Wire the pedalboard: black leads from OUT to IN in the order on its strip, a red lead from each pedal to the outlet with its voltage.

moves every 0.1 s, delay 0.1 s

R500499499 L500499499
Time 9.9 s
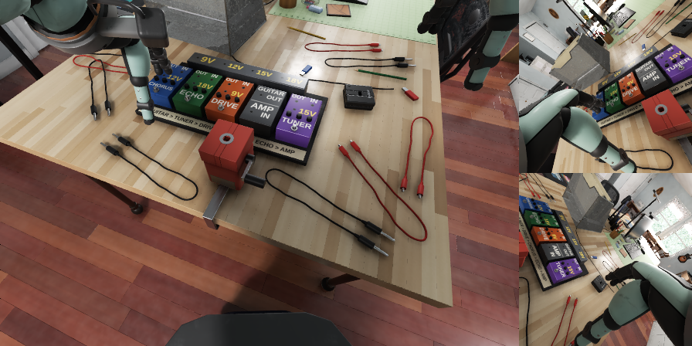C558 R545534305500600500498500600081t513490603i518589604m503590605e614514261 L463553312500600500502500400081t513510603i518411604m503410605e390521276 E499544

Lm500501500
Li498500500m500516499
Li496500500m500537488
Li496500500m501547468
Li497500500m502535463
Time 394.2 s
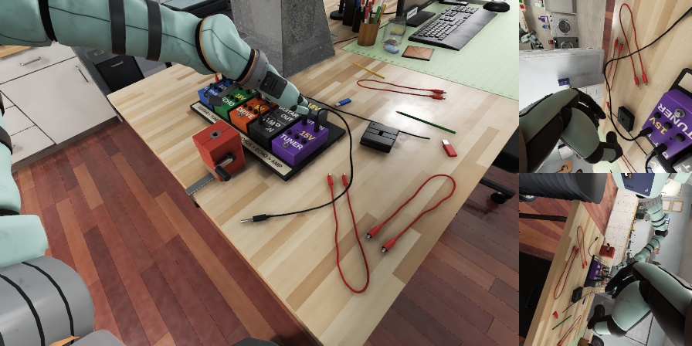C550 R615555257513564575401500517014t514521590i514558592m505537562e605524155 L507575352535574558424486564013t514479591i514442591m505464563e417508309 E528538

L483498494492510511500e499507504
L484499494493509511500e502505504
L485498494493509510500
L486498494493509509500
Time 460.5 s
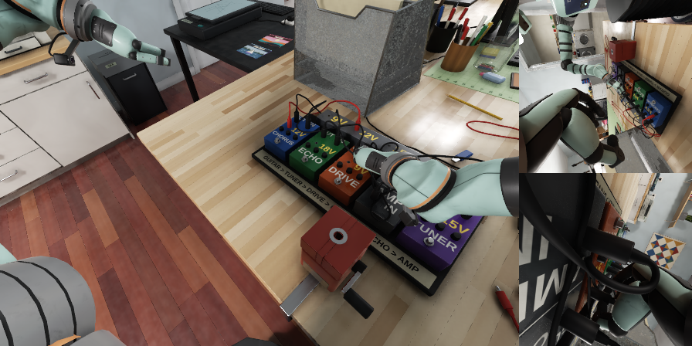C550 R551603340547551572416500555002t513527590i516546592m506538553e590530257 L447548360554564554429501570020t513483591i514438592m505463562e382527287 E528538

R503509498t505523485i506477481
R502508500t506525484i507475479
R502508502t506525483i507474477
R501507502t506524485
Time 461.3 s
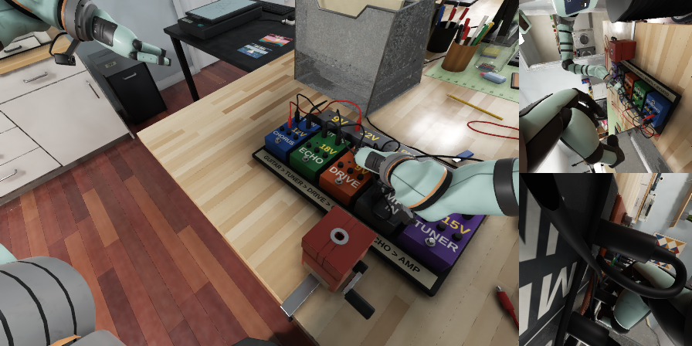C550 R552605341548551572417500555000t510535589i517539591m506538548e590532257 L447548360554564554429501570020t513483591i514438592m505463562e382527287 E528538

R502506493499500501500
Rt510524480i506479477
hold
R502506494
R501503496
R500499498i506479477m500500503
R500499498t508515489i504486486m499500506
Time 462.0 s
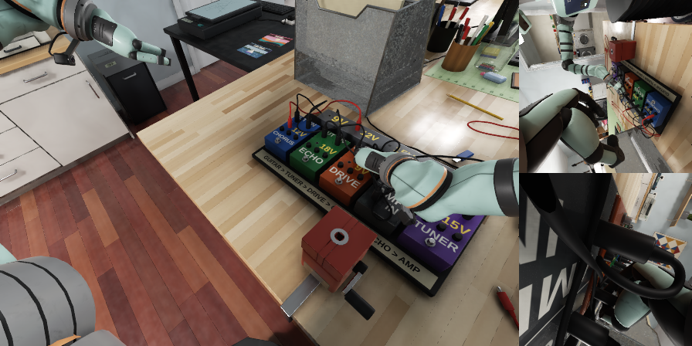C550 R552604341548551571417500555000t509537590i517539591m506538548e590532257 L447548359554564554429501570020t513483591i514438592m505463562e382527286 E528538

Rt506499497i500504497m499499511
Rt503485502i497518501
Rt504483502i498520501
Rt505483500i497518501m499500509
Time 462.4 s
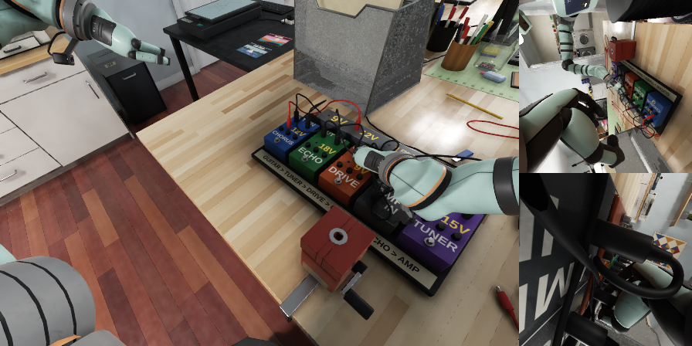C550 R551604341548551572417500555000t510533591i516544590m506537551e589532257 L447547359554564554429501570020t513483591i514438592m505463562e382527286 E528538

R502500501t505489499i498513500m500500508
Rt502498498i499510500m500499509
Rt500503499i499508501m500500509
R503500503i499505501m499501509
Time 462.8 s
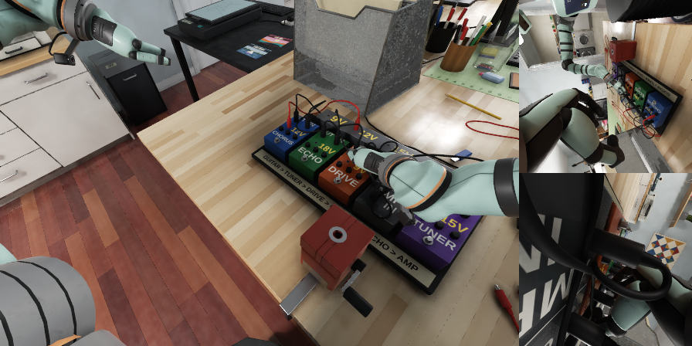C550 R551604341547551572416500555019t515516591i514560590m506536558e590532258 L447547360554564554429501570020t513483591i514438592m505463562e382527288 E528538

R503499501i499502501m499502509
R503497499i499501502m500502507e497496501
R502496498i500500502
R501495497i500498502m500500503
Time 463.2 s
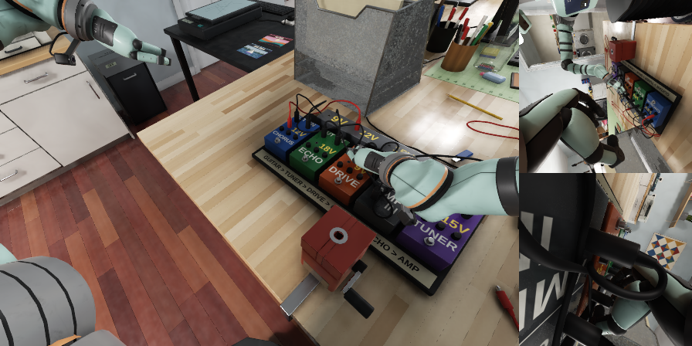C550 R551603340547552572416500555018t514520590i514563591m505537567e589530257 L447548360554564554429501570020t513483591i514438592m505463562e382527287 E528538

R501495497i500497501m500499497
Ri500497500m500499497
R500498498i500497500m500499497
Ri500498499m500499497
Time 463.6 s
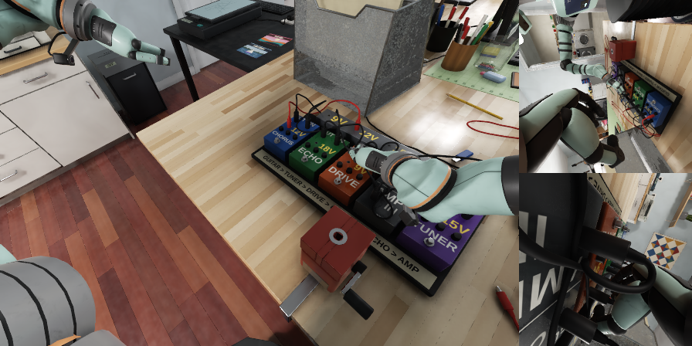C550 R551602339547552571416500555016t514520590i514561592m505537567e589529256 L446548359554564554429501570020t513483591i514438592m505463562e382527287 E528538

hold
Rm500500496
Rm500500496
R501498498m500500496
R499496496m500500499
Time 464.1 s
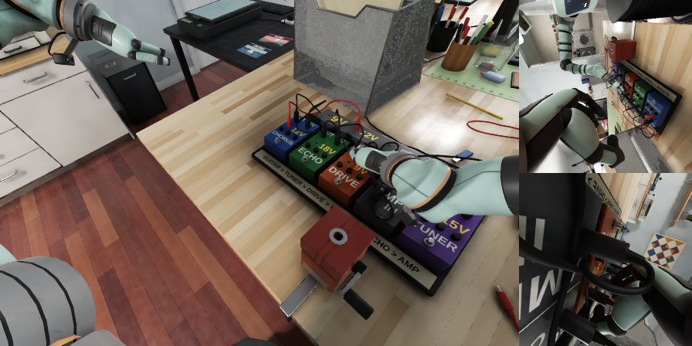C550 R551602339547552571417500555015t514520590i514559591m505537562e589529256 L446548359554564554429501570020t513483591i514438592m505463562e382527286 E528538

R497493494
R496488492m500500502
R495481491
R496474492
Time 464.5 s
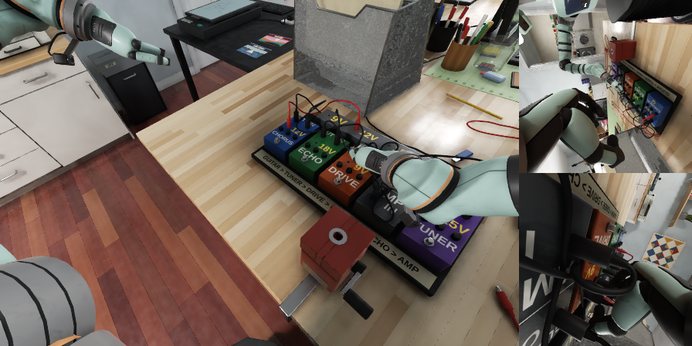C550 R550600337547552571417500555015t514520590i514559591m505537562e589527255 L446548359554564554429501570020t513483591i514438592m505463562e381527286 E528538

R497470494e496476493
R498468496e494475492
R499471497e494477492
R500480498
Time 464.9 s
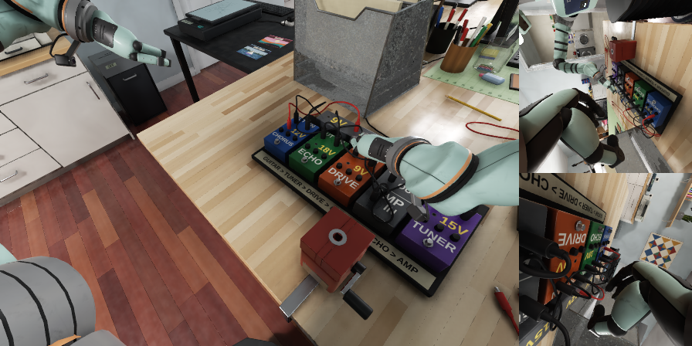C550 R548588335547552572416500555015t514520590i514559591m505537563e588517252 L447548360554564554429501570020t513483591i514438592m505463562e382527287 E528538

R500486499
hold
hold
hold
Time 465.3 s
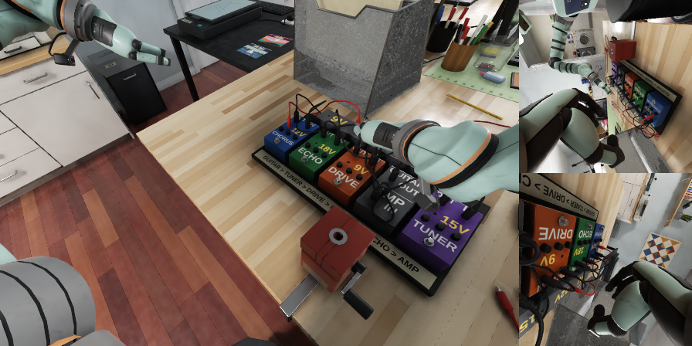C550 R548582335547552571417500555015t514520590i514559591m505537563e587511249 L447548360554564554429501570020t513483591i514438592m505463562e382527287 E528538

hold
R499493496
R498486494
R496477491
R494469488
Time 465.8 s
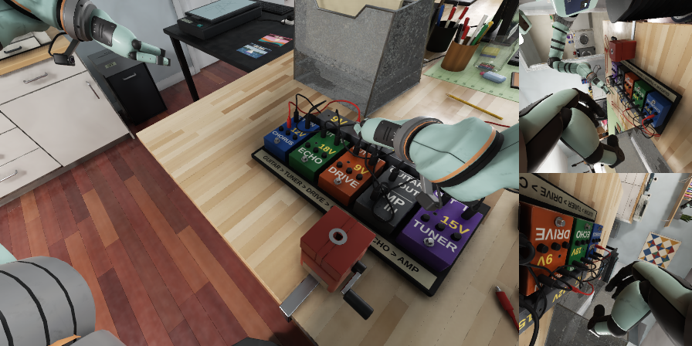C550 R547578333547552571416500555015t514520590i514559591m505537563e586507247 L446548360554564554429501570020t513483591i514438592m505463562e381527286 E528538

R492465487
R493467487e489474484
R495475490
R497484494
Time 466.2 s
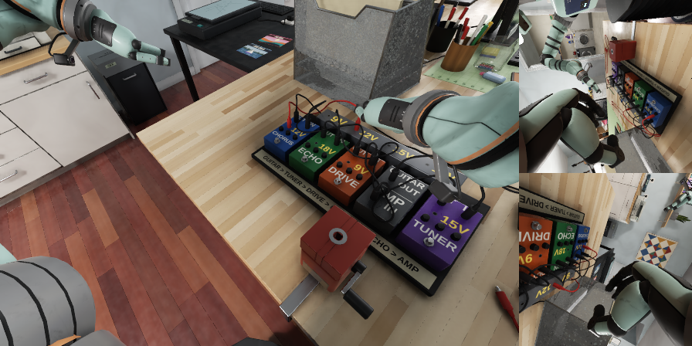C550 R544566329547552572416500555015t514520590i514559591m505537563e584498241 L446548360554564554429501570020t513483591i514438592m505463562e382527287 E528538

R499491497
hold
hold
hold
